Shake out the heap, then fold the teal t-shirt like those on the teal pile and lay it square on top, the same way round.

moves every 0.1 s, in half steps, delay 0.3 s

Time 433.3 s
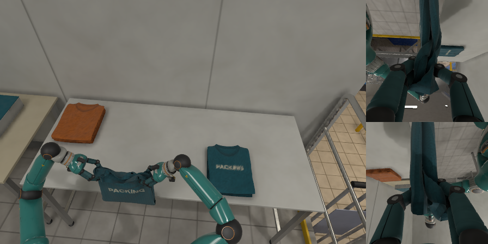C548 R461743379426567507490500400003t500489646i512509647m488509648e548722317 L413743384574567494509500600002t500511645i512491649m488493648e330765371

R496500458 L496498458
R495498456 L496500458
R495498456 L495500456
R496498458 L495498456
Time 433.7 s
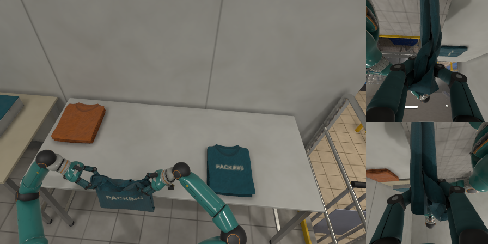C548 R460743371426567507490500400003t500489646i512509647m488509648e551724313 L412743376574567494509499600002t500511645i512491649m488493648e328765370

R496500458 L496498458
R497500456 L496500458
R497498456 L496500458
R496498458 L496500458
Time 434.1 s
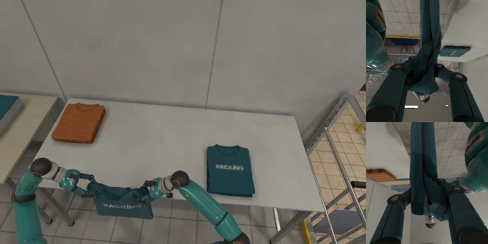C548 R459743361426567507490500401003t500489646i512509647m488509648e554726307 L411742365574567494509499600002t500511645i512491649m488493648e324764368

R496500458 L495500456
R495500459e511516485 L496498458
R496500465 L497498466
R499500474 L496500475
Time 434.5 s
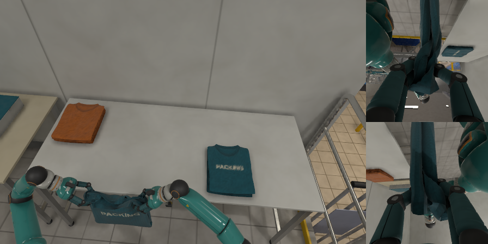C548 R458743351426567507490500400003t500489646i512509647m488509648e556728302 L410743356574567494509499600002t500511645i512491649m488493648e322763367

R499498487 L498500486
hold
R500502500
hold
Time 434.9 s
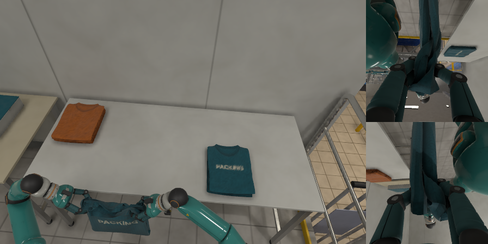C548 R458743344426567507490500401003t500489646i512509647m488509648e557730299 L410742349574567494509499600002t500511645i512491649m488493648e321761366

R500500500
hold
hold
hold
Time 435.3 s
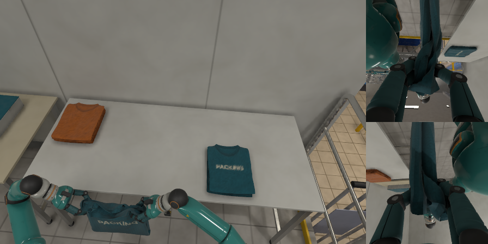C548 R458743344426567507490500400003t500489646i512509647m488509648e557730299 L410742349574567494509500600002t500511645i512491649m488493648e321761366

hold
hold
hold
hold
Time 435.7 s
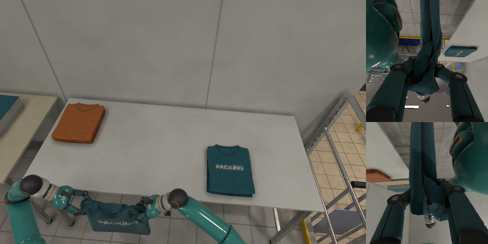C548 R458743344426567507490500400003t500489646i512509647m488509648e557730299 L410742349574567494509500600002t500511645i512491649m488493648e321761366

hold
hold
hold
hold
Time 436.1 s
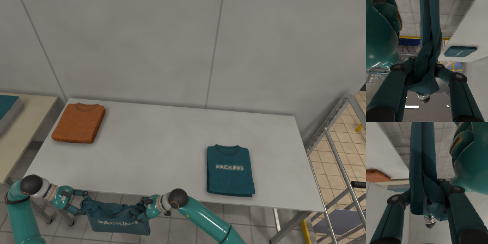C548 R458743344426567507490500400003t500489646i512509647m488509648e557730299 L410742349574567494509500600002t500511645i512491649m488493648e321761366

hold
hold
hold
hold
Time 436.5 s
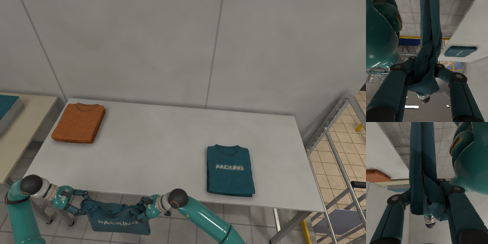C548 R458743344426567507490500400003t500489646i512509647m488509648e557730299 L410742349574567494509500600002t500511645i512491649m488493648e321761366

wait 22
B501498500
B502495500
B503493500
B505491500
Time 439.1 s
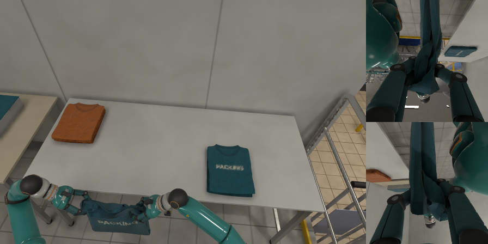C548 R458743344426567507490500400003t500489646i512509647m488509648e558730300 L410742349574567494509500600002t500511645i512491649m488493648e321761366

B506488500
B507486500
B508484501
B509481501
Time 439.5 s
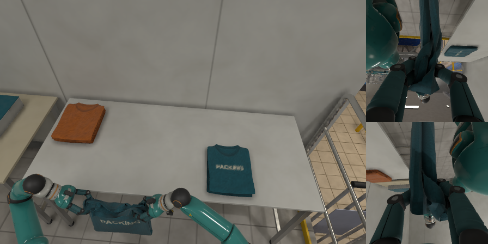C548 R461743345426567507490500400003t500489646i512509647m488509648e560730301 L413742349574567494509500600002t500511645i512491649m488493648e324761367

B510479500
B511477500
B512475500
B513473500
